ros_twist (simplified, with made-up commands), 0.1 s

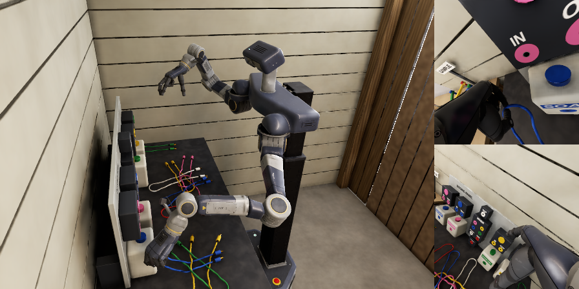R 425 -228 473, 16 23 -96, 94 27 22, 96, tips 15 -12 123, 24 105 124, 6 106 125, -10 40 67, -21 39 59. L 574 471 135, -1 0 -100, -89 -46 1, 0, tips 18 -37 106, 19 -55 108, 6 -44 65, -10 -42 57, -22 -41 52. Base. Camera 567 1184 1014, -22 -83 -51, -97 24 2

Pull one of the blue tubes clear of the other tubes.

right_twist: {linear: {x: 0.000, y: 0.000, z: 0.000}, angular: {x: 0.00, y: 0.00, z: 0.00}}
right_gripper: {position: 0.096}
right_thumb: {thumb_x: 0.000, thumb_y: 0.000, thumb_z: 0.000}
right_index: {index_x: 0.000, index_y: 0.000, index_z: 0.000}
right_middle: {middle_x: 0.000, middle_y: 0.000, middle_z: 0.000}
right_ring: {ring_x: 0.000, ring_y: 0.000, ring_z: 0.000}
right_little: {little_x: 0.000, little_y: 0.000, little_z: 0.000}
left_twist: {linear: {x: -0.005, y: 0.018, z: 0.159}, angular: {x: 0.02, y: 0.01, z: -0.50}}
left_gripper: {position: 0.000}
left_thumb: {thumb_x: 0.000, thumb_y: 0.000, thumb_z: 0.000}
left_index: {index_x: 0.000, index_y: 0.000, index_z: 0.000}
left_middle: {middle_x: 0.000, middle_y: 0.000, middle_z: 0.000}
left_ring: {ring_x: 0.000, ring_y: 0.000, ring_z: 0.000}
left_little: {little_x: 0.000, little_y: 0.000, little_z: 0.000}
cmd_vel: {linear: {x: 0.000, y: 0.000}, angular: {z: 0.00}}
